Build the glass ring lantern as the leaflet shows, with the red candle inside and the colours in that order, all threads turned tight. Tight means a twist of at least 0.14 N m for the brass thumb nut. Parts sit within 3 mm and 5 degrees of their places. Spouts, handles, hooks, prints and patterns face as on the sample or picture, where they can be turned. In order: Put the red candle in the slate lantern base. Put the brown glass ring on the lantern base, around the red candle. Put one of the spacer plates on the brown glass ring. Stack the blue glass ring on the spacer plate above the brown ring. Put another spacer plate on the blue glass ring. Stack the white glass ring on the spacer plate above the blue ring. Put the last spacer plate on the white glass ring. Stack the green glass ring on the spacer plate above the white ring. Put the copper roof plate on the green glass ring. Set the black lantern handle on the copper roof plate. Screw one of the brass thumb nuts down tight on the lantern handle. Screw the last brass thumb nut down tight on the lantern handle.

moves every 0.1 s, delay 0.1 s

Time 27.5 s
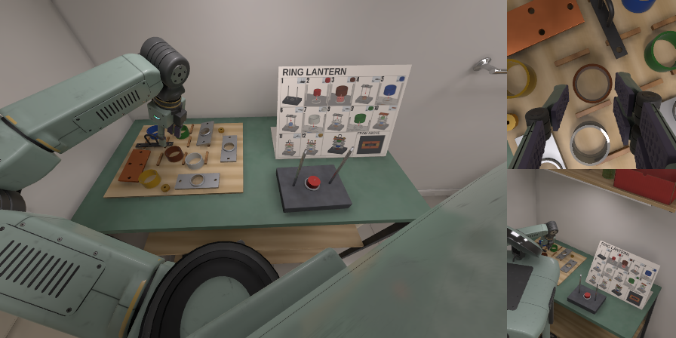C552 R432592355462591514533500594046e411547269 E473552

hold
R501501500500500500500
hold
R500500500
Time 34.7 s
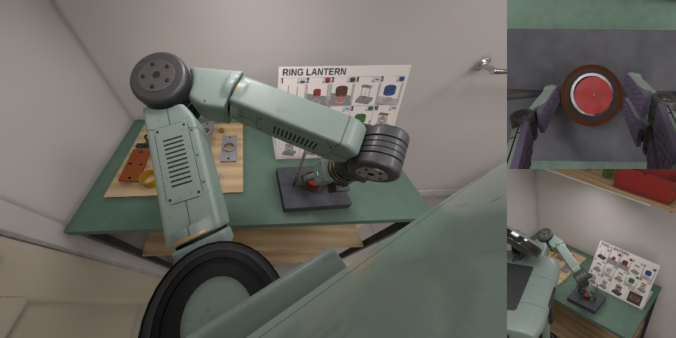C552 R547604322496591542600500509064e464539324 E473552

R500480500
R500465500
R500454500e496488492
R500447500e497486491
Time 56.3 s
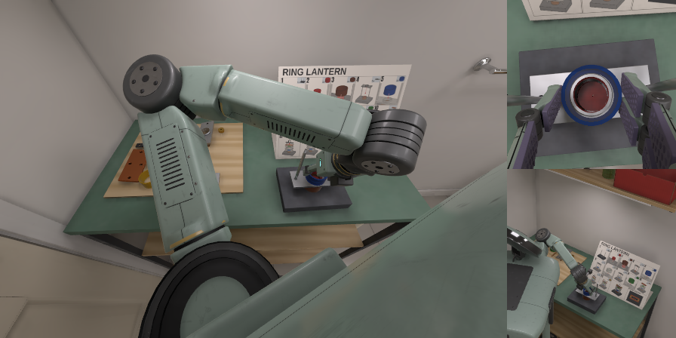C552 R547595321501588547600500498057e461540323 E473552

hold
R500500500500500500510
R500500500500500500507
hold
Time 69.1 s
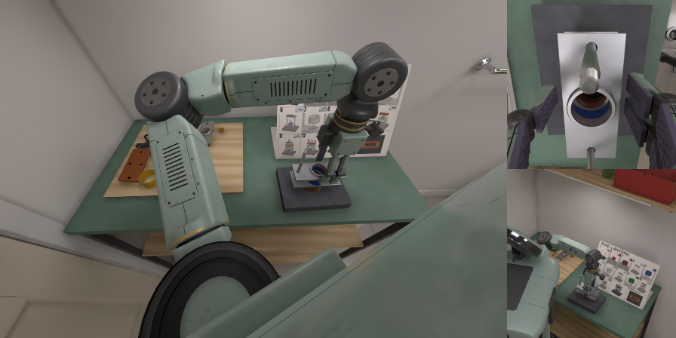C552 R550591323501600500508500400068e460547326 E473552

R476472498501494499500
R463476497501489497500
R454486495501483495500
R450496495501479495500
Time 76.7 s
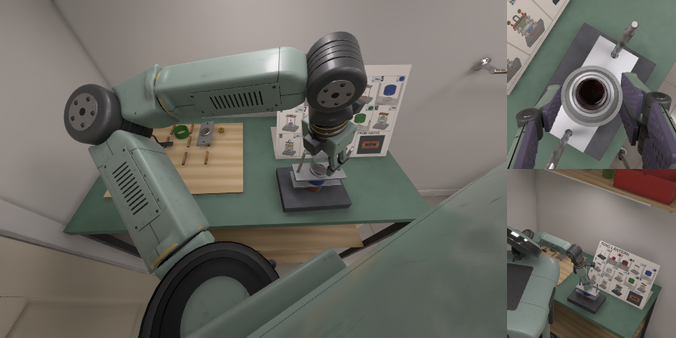C552 R546581322532592523557501418057e439546312 E473552

R499505500
R499511500499500500500
R499511500
R500508500
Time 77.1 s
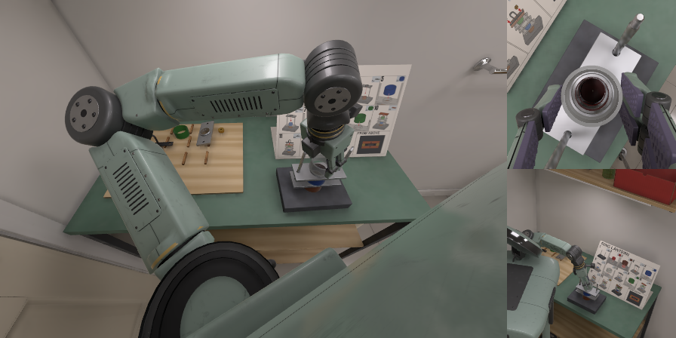C552 R546584322532592522557500418057e438547313 E473552

R500505500
R500505500
hold
hold
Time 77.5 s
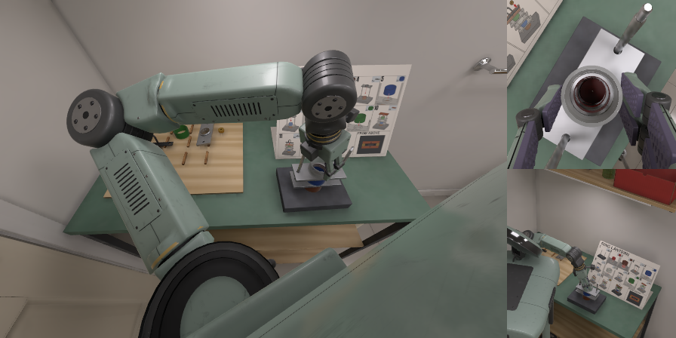C552 R546586322532592522557500418057e438548313 E473552

R500501500500500500510
R500501500500500500507
hold
hold
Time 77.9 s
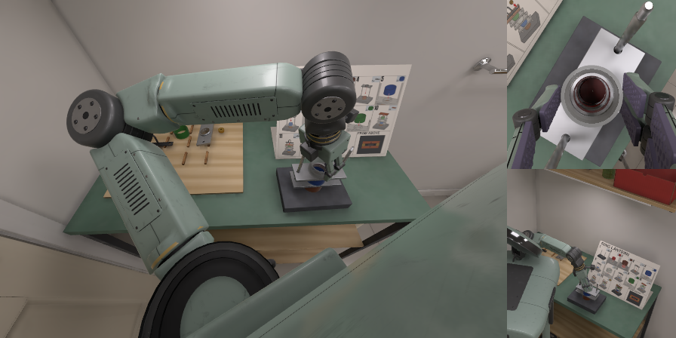C552 R546586322532592522557500418061e438549313 E473552

R500498500
R500490500
R499480501
R496467505
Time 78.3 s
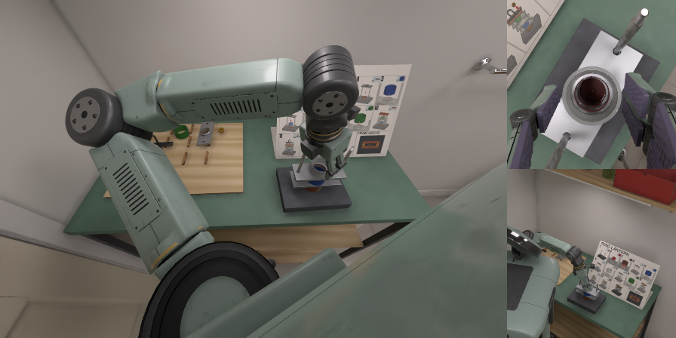C552 R546585322532592522557500418064e438548313 E473552

R492458510500499500500
R484459519498495501500
R477464528497492502500
R471474536496489502500
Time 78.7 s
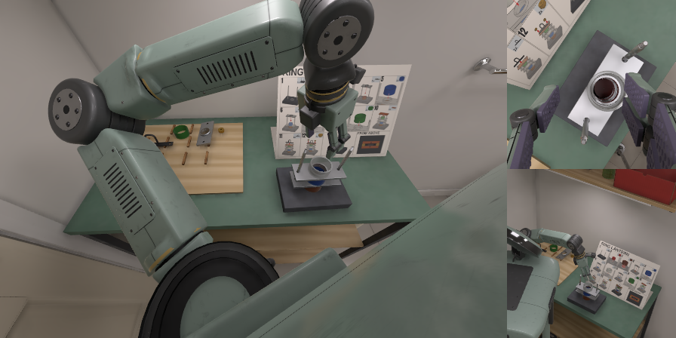C552 R541567328530593522561499421064e438543310 E473552

R468485540495488502500e494499494
R464493543495487503500e493502495
R463499544495487503500e494503496
R463502542495487502500
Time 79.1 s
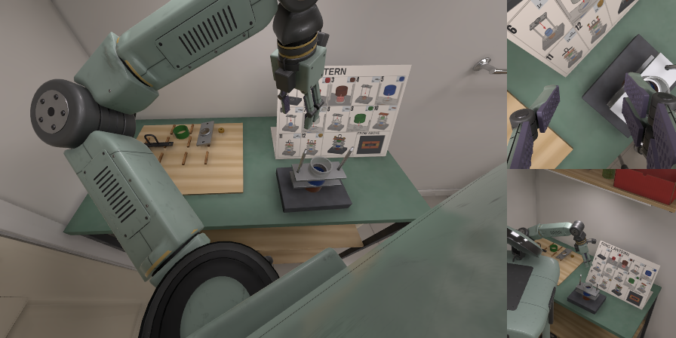C552 R526561345523595520574496432064e435542307 E473552

R463505540495487502500
R459508539496487502500
R458510535496487502500
R457513532495487501500
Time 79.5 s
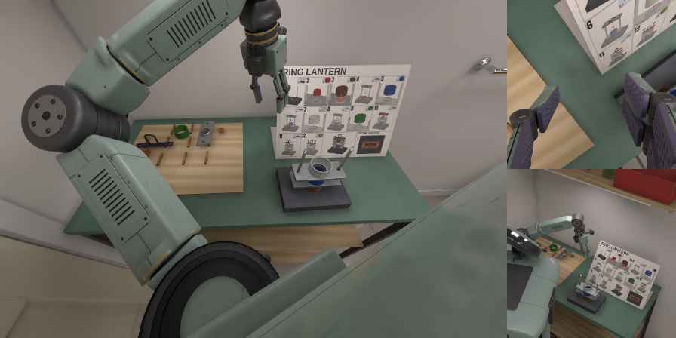C552 R512563360519597516584493445064e433543305 E473552

R456517530495487501500
R455520526495487500500
R455522522495487500500
R454524519495487500500
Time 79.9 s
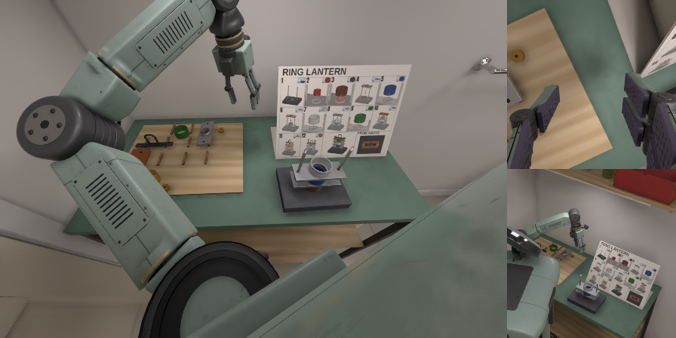C552 R493569372516598512592489463064e429546303 E473552

R454525517495487500500
R454527516495487500500
R454527516495488500500e493505493
R454527516495488499500e495503495
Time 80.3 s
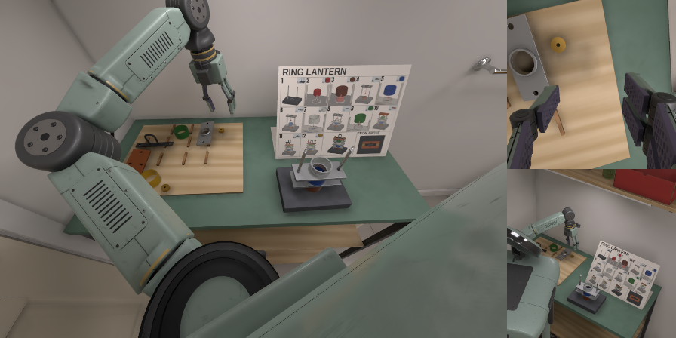C552 R472581381515599506598486484064e425552301 E473552

R455526515496488499500
R462526513496489499500
R470524511497492499500
R481518507499495500500
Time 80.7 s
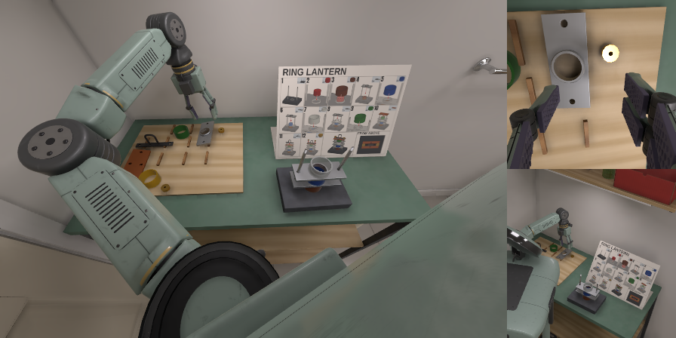C552 R454592387517599501599483501064e424555300 E473552

R491512503
R497506501500499500500
hold
hold
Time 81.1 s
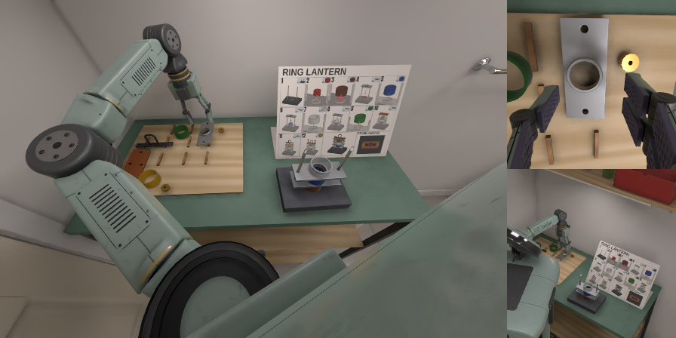C552 R450597388517599501598483505064e423558301 E473552

hold
R501511505500500500507
R500524510500501499500
R500533510
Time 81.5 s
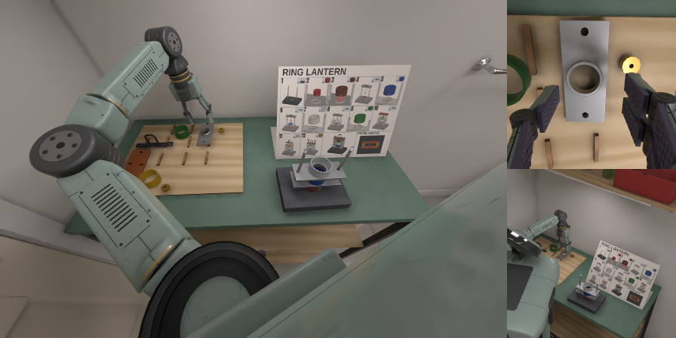C552 R450600390517598501598483505065e423558302 E473552

R500530506
R501522502
R500513501
R500506500
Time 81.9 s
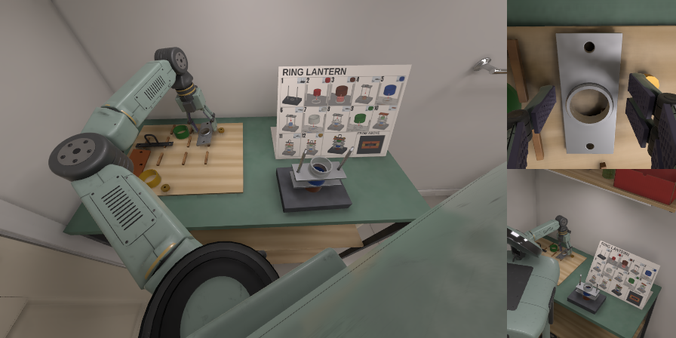C552 R450611392518598501598482504071e424565303 E473552

hold
hold
hold
R500500500500500500476
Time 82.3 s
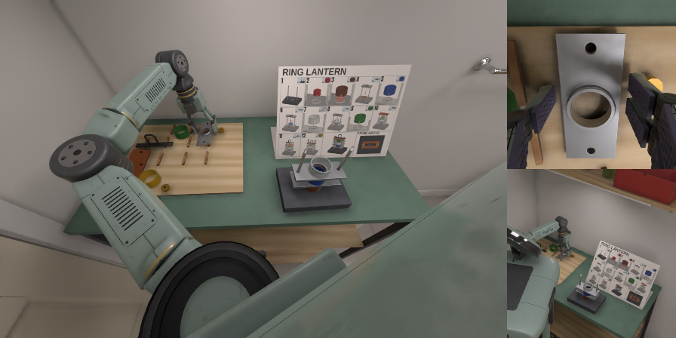C552 R450612392518598501598482504071e423565303 E473552

hold
hold
hold
hold
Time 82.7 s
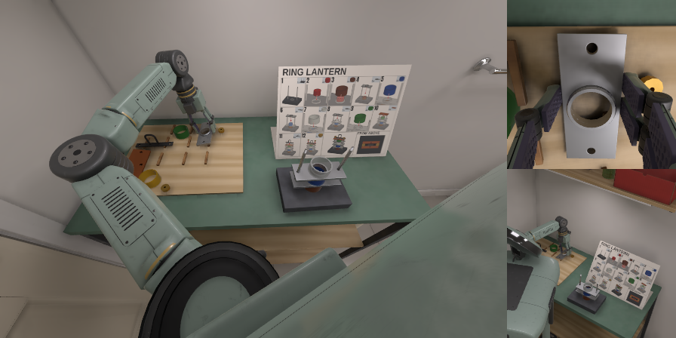C552 R450612392518598501598482504058e423565303 E473552

hold
hold
hold
R501495499
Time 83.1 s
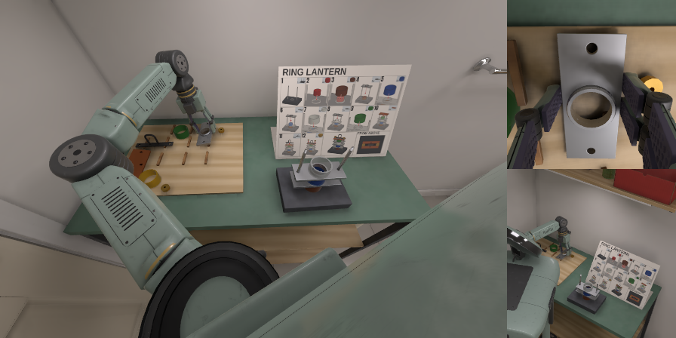C552 R450612392518598501598482504058e423565303 E473552

R502487497
R507477491500504501500
R515469483500509501500
R522464475500513501500
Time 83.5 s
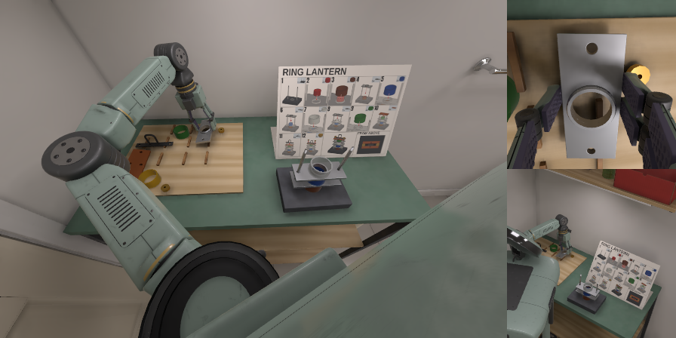C552 R453606389517599501599483500058e423563302 E473552

R525465470500515502500
R528466468500518502500
R530467466500519502500e499478489
R529469466499518501500e502472489
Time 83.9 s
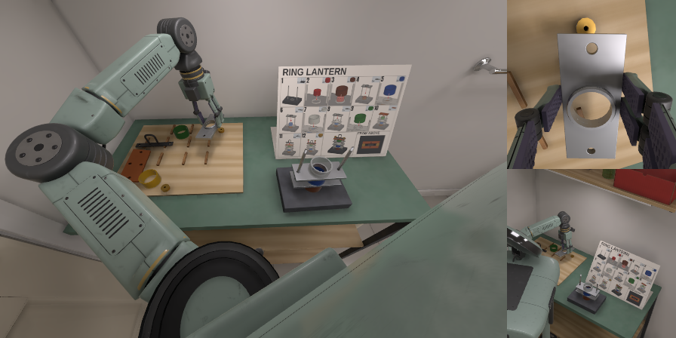C552 R464591376514599498596486477058e422555297 E473552

R529469466499518501500
R530469466500518501500
R532469466501519502500
R532472467500518502500
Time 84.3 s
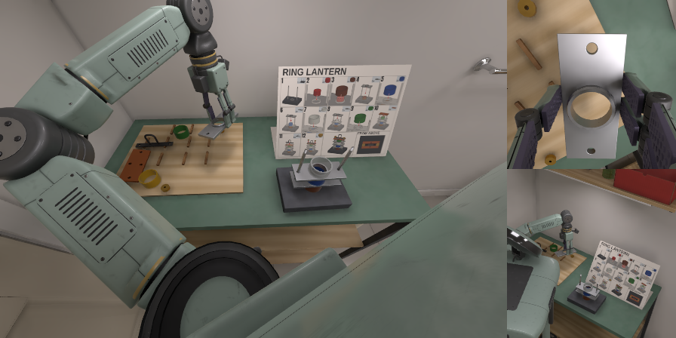C552 R477578362510599496587489452058e422545293 E473552

R535474468500518501500
R538477469501518501500
R541480471501518501500
R544484472501518501500
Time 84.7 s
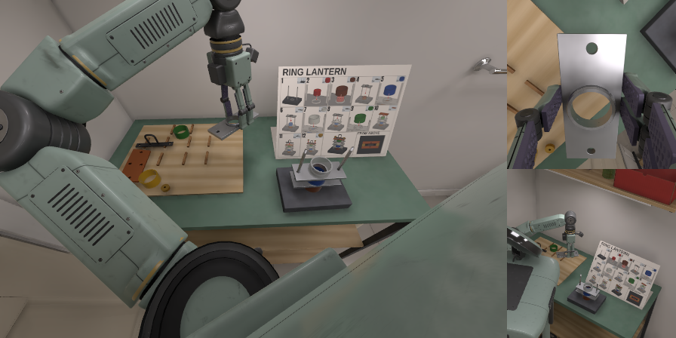C552 R492568348506600496571493430058e425538293 E473552

R546488474501518501500
R548492477501518501500e523497525
R550495478501518501500
R552498480501519500500
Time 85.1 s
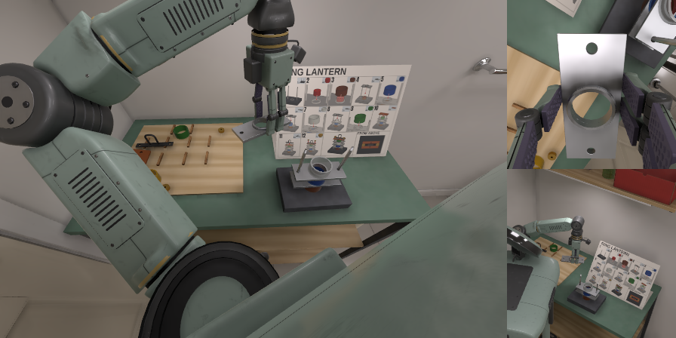C552 R512563338502600496551496414058e433534300 E473552

R552498480502519500500
R551500481502518500500
R552501481502518500500
R548503483502516500500
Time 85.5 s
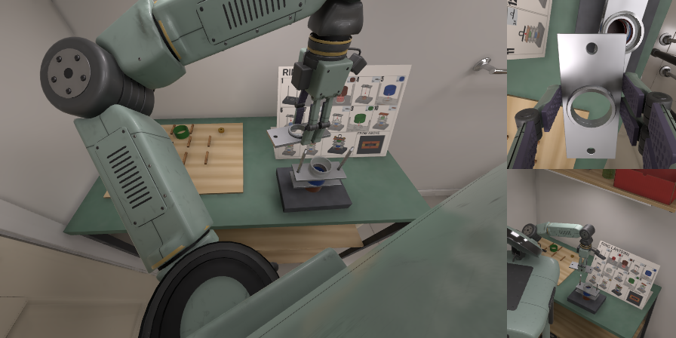C552 R534563329500600499525499403058e448531310 E473552

R541504485501513500500e535502520
R530506489501509499500e526507517
R517507494500505499500
R506505498
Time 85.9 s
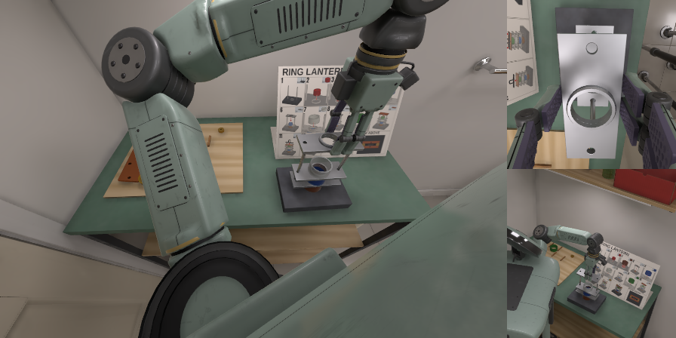C552 R549565323500600501509500400058e462530318 E473552

hold
R500500500
hold
hold
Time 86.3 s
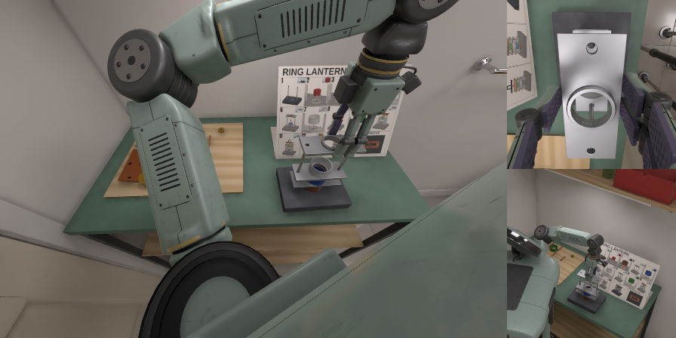C552 R550566323501600500508500400058e463531319 E473552

R500501500501500500500
R500503500
R501504500
R501505500
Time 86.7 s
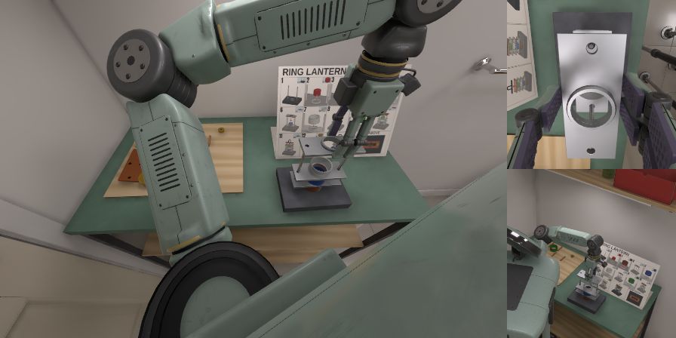C552 R550567323501600501508501400058e463531319 E473552

R500505500
R499505500
R499505500
R500505500500499500500
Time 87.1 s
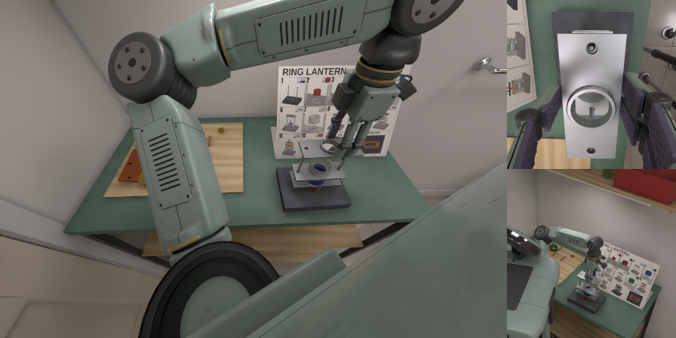C552 R550569323501600501508501400058e463532319 E473552

R500505500
R500505500
R500504500
hold
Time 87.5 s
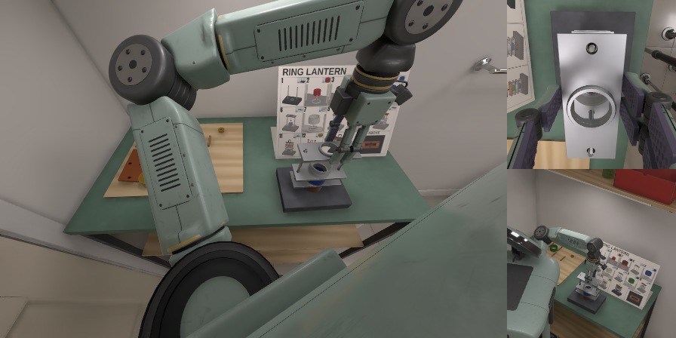C552 R550572323501600501509501400058e462533320 E473552

hold
hold
R500510500
R500521500
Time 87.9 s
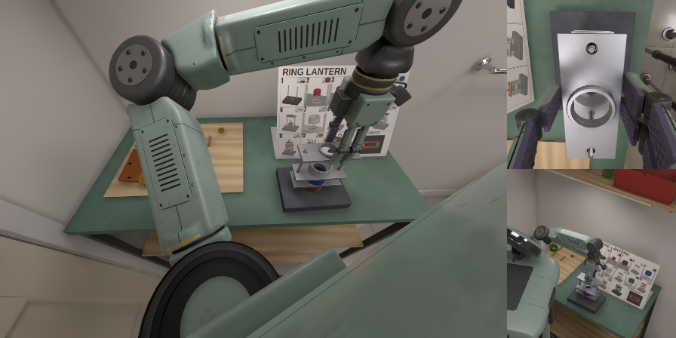C552 R550572323501600501509501400058e462533320 E473552

R500523500
R500519500
R500513500
R500508500
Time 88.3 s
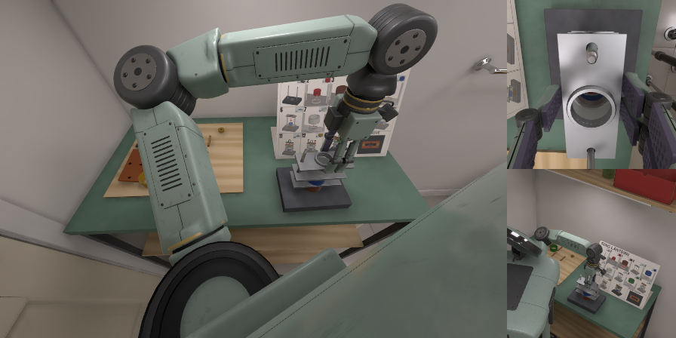C552 R550581323501600501509501400058e461536321 E473552

R500503500
hold
R500500500501501500500
hold
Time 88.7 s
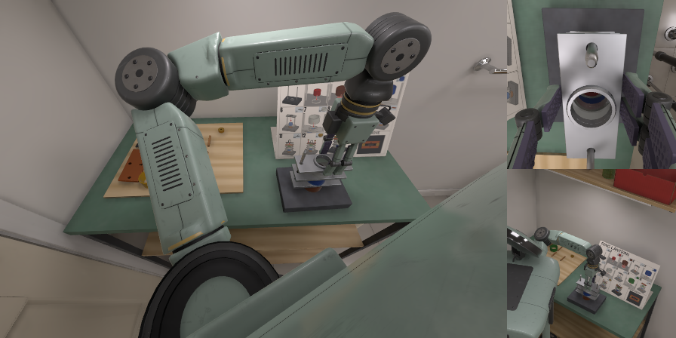C552 R550583323501600501509501400058e461537322 E473552

hold
R500501500500500500510
hold
hold
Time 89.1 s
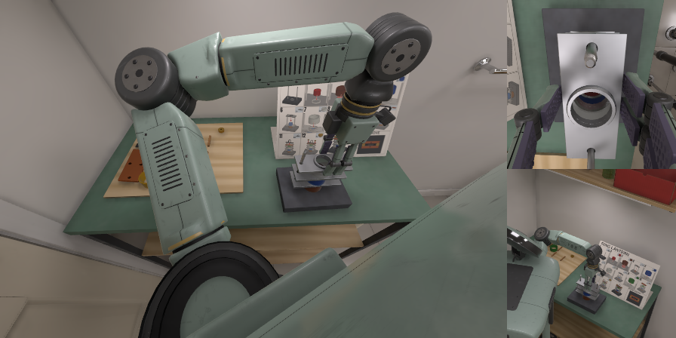C552 R550583323501600501508501400059e461537322 E473552

hold
R500498500
R500489500
R498477501
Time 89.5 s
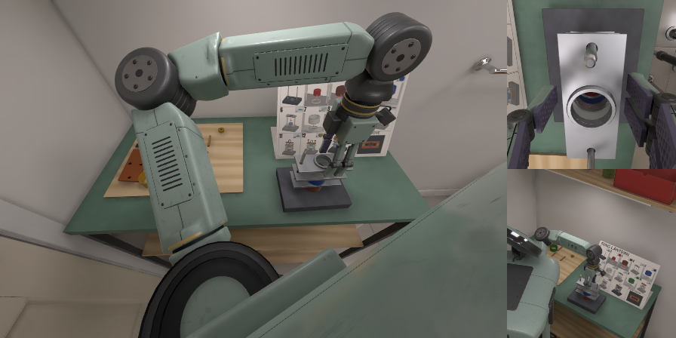C552 R550582323501600501508501400068e461537321 E473552

R493465503500499500500
R485458507500497499500
R472464514500492498500
R461476520501486497500
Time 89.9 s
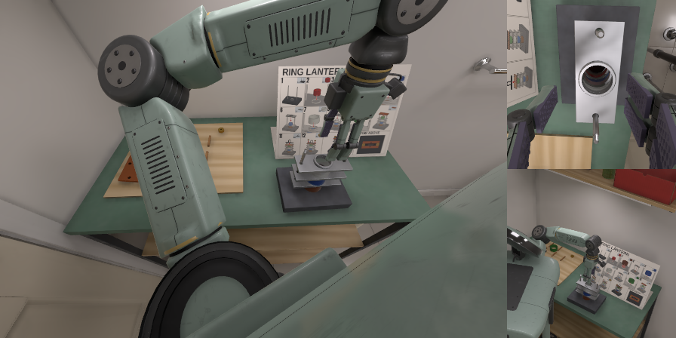C552 R546567325502600502511502401068e459532318 E473552

R454491523501482495500
R452502524501481495500
R451509524501480495500e458519479
R452511524502479496500
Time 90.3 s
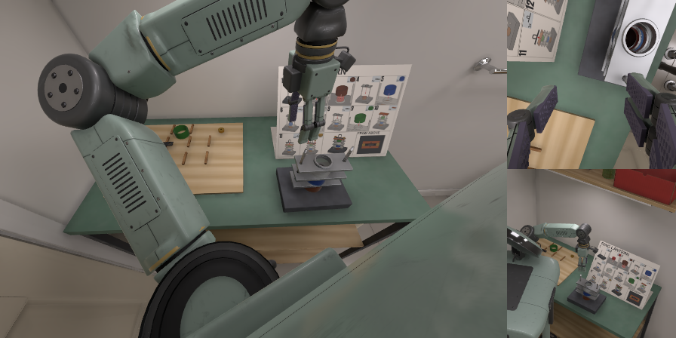C552 R526564335508600504537501407068e443535310 E473552

R454513523503480496500
R454513524503480496500
R453513524503480496500
R452513524503480496500
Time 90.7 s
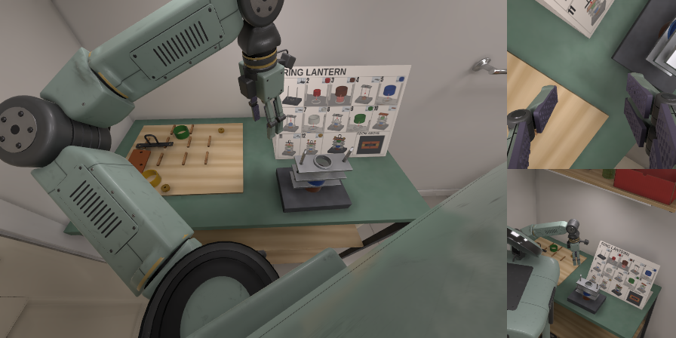C552 R506570345513599511563501422068e427543299 E473552

R452513524504480497500
R453512524505480497500
R453512524505480497500
R452513524505480497500
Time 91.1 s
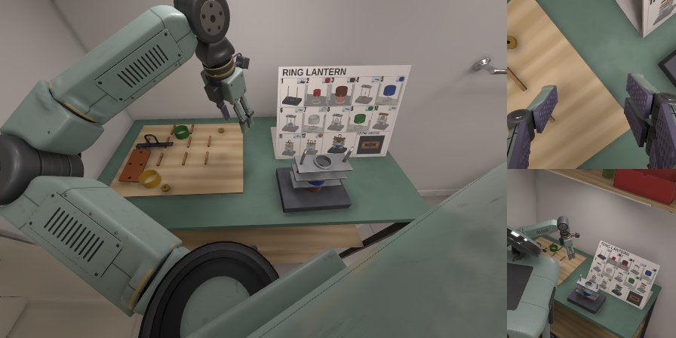C552 R486575355513597521583500444068e417550287 E473552

R452512524505480498500e489513483
R452512524505480499500
R451513524505479499500
R452513524506479499500
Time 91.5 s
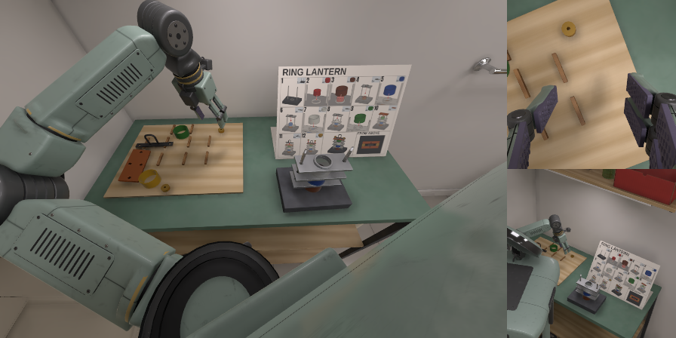C552 R465580365509595531596500470068e412556279 E473552

R452512524506480499500
R453512524506480500500
R453514524506480500500
R454515523506481501500
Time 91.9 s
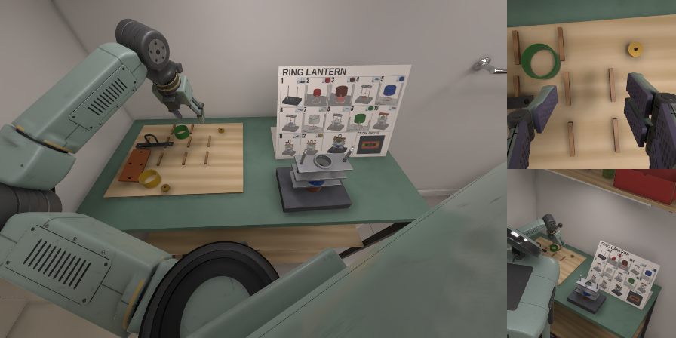C552 R444586375500592539600500501068e409559274 E473552

R460515520505484501500
R467514517504487501500
R481512511502492501500
R491509505
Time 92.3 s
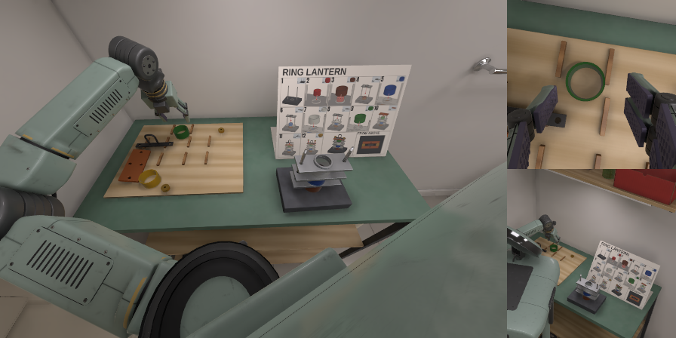C552 R428592383490589544597500522068e408562273 E473552

R498504502
hold
R501501500
hold
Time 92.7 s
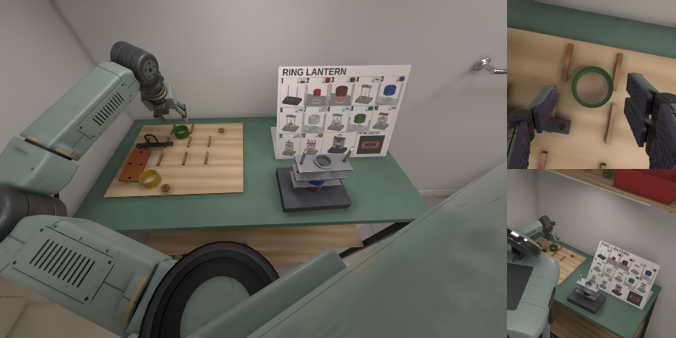C552 R427594384489589544597500524068e408563273 E473552

R500502501500500500504
R500512504
R499524507
R499531507
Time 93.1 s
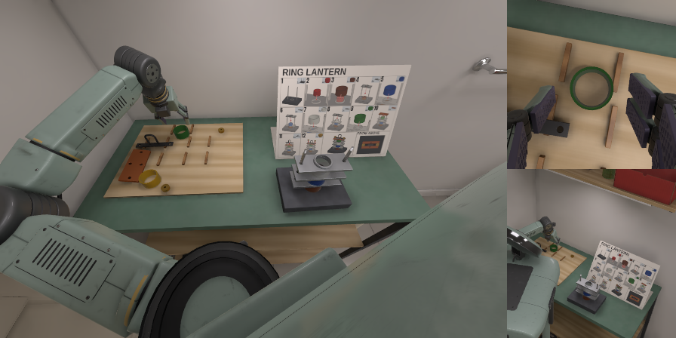C552 R427598385489589544597500524072e408564274 E473552

R499531505e499519503
R500523502
R500514501
R500505500
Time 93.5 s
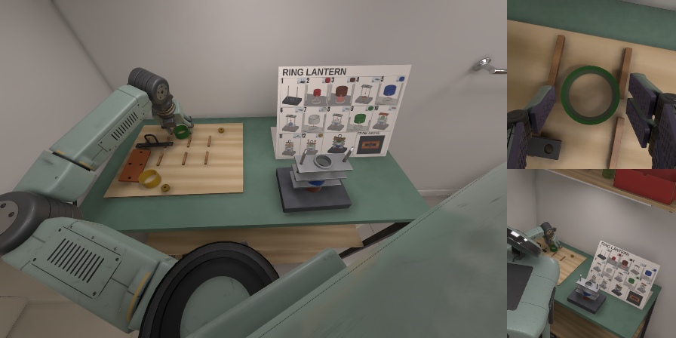C552 R427609387489589544597500524072e408571275 E473552

hold
hold
hold
R500500500500500500480
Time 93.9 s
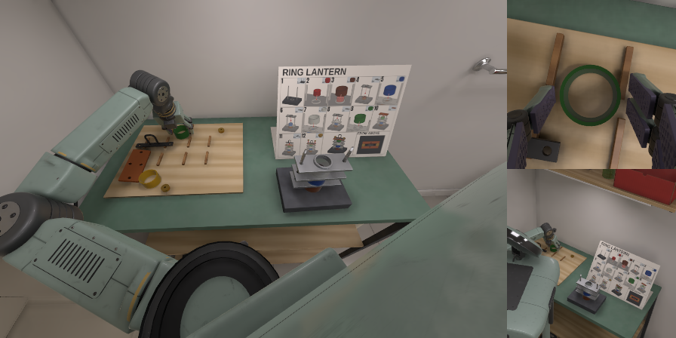C552 R427610387489589544597500524072e408571275 E473552

hold
hold
hold
hold
